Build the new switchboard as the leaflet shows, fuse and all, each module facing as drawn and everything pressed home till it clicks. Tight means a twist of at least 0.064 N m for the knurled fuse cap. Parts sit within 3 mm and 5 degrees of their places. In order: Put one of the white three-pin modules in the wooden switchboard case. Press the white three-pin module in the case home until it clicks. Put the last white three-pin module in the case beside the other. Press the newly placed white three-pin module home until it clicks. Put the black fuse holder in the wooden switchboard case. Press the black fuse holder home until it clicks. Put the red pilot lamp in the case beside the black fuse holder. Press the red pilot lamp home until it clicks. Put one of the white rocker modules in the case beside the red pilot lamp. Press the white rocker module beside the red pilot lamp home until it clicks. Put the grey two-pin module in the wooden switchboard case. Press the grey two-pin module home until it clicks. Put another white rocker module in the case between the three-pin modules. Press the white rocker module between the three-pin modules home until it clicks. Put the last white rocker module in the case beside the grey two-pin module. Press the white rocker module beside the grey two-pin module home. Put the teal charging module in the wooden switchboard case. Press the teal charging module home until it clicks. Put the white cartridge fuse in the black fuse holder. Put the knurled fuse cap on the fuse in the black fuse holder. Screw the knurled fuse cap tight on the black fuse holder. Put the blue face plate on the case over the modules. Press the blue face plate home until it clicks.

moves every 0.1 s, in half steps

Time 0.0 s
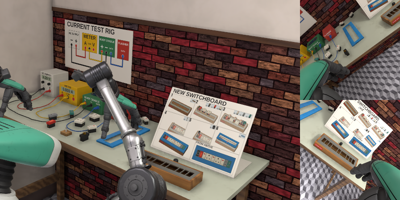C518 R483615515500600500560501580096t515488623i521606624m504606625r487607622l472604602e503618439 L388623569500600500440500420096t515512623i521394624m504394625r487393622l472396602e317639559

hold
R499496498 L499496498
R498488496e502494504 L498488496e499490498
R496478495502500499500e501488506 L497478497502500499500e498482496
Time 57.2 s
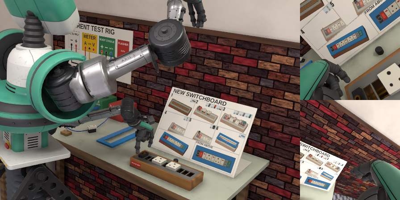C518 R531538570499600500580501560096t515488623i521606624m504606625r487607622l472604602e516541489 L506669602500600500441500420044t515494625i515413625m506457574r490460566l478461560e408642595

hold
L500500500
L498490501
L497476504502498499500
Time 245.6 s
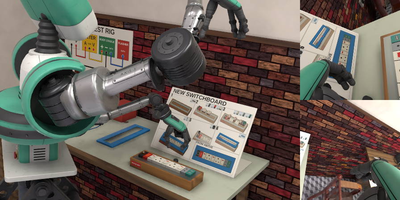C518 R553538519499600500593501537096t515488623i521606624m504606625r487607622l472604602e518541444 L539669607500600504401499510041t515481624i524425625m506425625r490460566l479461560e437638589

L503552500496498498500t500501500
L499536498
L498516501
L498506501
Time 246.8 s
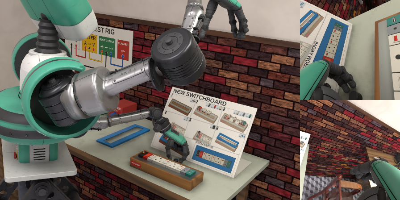C518 R553538519499600500593501537096t515488623i521606624m504606625r487607622l472604602e518541444 L540684608500600500400500509029t515476624i524431625m506432625r490460566l479461560e436639587

Lt500496500i500504500m500505500
Lt500496500i500505500m500505500
Lt500496500i500505500m500505500
Lt500496500i500505500m500505500
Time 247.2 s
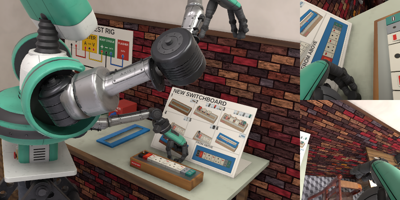C518 R553538519499600500593501537096t515488623i521606624m504606625r487607622l472604602e518541444 L540685608500600500400500509019t515472624i524437625m506438625r490460566l479461560e436639587

Lt500496500i500505500m500505500
Lt500501500i500505500m500501500
Lt500494498i500502499m500502498r500500499l500500499
Lt501487496i499503498m500504497r500500497l500500498
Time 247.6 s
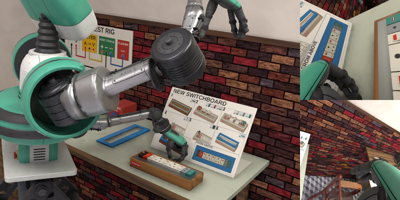C518 R553538519499600500593501537096t515488623i521606624m504606625r487607622l472604602e518541444 L540685608500600500400500509015t515471625i524441626m506441625r490460566l479461560e436639587

Lt502482495i499505498m500507497l501500497
Lt501484495r500500497
L500496500t501486496i498508497r500500497l501499497
L500472500m499508497r500500497
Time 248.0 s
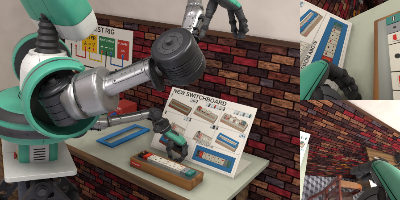C518 R553538519499600500593501537096t515488623i521606624m504606625r487607622l472604602e518541444 L540685608500600500400500509013t516468624i524440625m507441625r490460562l479461556e436639587

L500444500r500500497l500500498
L497420500r500500497l500500498
L493410498498498501500
L475412495498490501500i499507498r500499498l500499498
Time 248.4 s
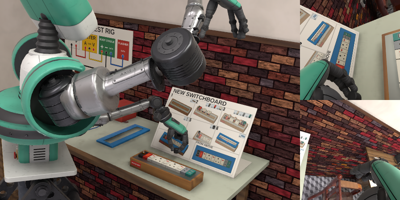C518 R553538519499600500593501537096t515488623i521606624m504606625r487607622l472604602e518541444 L539670608500600500400500508012t515468624i523440625m506441625r491460559l479460553e437638589

L452424493500480500500
L427454491500470500500
L407482490498462501500r499499499l500499499e426532466
L400498488498460501500e419530454
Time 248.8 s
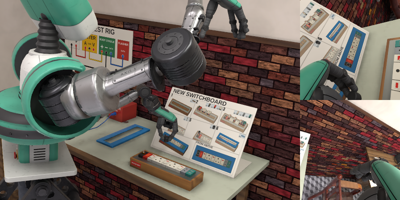C518 R553538519499600500593501537096t515488623i521606624m504606625r487607622l472604602e518541444 L525659606501600500401501487012t515468624i524440625m506441625r490459557l479459552e426643586

L403502488498460501500e416522456
L414516489498464501500r500499499l500499499e412510477
L430530491500470503500e419502488
L459536495500482503500e448500489
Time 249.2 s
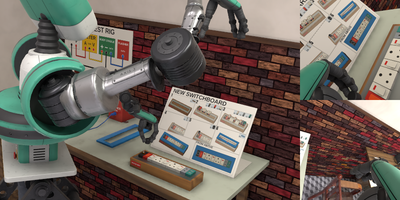C518 R553538519499600500593501537096t515488623i521606624m504606625r487607622l472604602e518541444 L507662604501600500408501462012t515468624i524440625m506441625r490458556l478458551e408646579

L486534499
L499522498
hold
L500500500
